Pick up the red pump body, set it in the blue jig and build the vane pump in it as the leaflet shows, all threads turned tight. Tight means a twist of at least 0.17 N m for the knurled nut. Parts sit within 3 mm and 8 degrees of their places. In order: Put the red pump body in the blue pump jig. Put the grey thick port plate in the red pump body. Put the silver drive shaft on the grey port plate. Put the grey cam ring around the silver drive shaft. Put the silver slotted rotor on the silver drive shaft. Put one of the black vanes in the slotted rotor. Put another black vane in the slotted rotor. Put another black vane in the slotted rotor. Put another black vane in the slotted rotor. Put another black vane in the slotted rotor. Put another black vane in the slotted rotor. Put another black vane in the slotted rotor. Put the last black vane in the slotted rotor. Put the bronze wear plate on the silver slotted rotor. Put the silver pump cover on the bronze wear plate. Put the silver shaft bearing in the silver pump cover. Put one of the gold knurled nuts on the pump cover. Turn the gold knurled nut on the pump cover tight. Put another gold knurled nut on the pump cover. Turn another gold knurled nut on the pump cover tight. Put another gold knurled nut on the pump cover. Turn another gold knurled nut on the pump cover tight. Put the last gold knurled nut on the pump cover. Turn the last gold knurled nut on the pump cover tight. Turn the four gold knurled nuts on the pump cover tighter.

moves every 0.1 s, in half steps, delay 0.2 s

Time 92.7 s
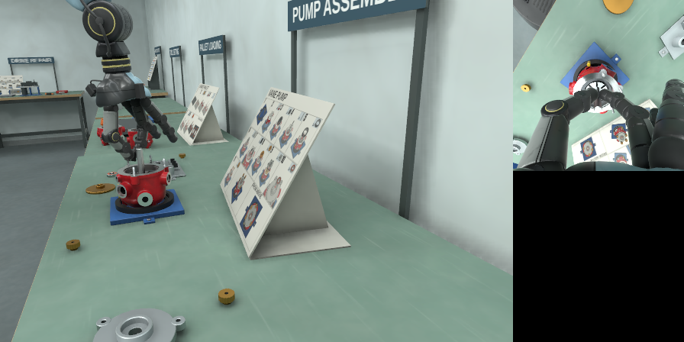C516 R431550468503600505548494588000t500487676i530617664m500511678r470610668e357391457

R500532500
R500528500501500499500
R500522500
R499514499
hold
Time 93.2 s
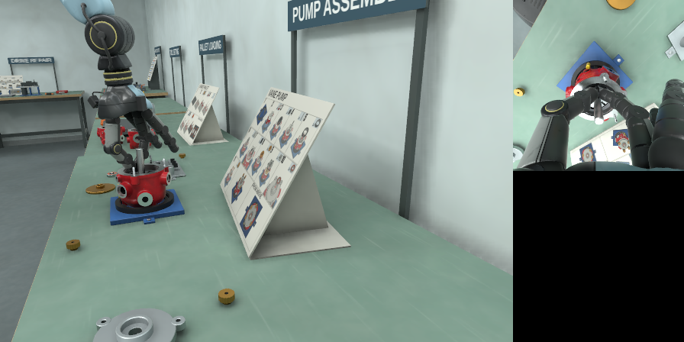C516 R431558468503600506548493588000t500487676i530617664m500511678r470610668e362393457

hold
hold
hold
Rt500501500m500498499
Rt500501500m500499500
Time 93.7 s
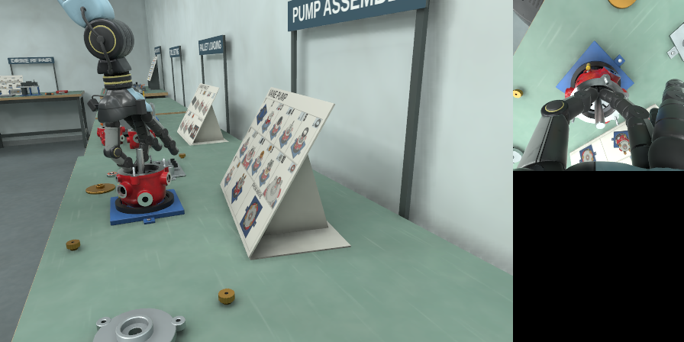C516 R431559468503600506548493588000t500487676i530617664m500511678r470610668e363394457

Rt500499500m500501500
Rm500501500
Rt500498500m500501500
Rt500498500m500501500
Rt500496500m500503500
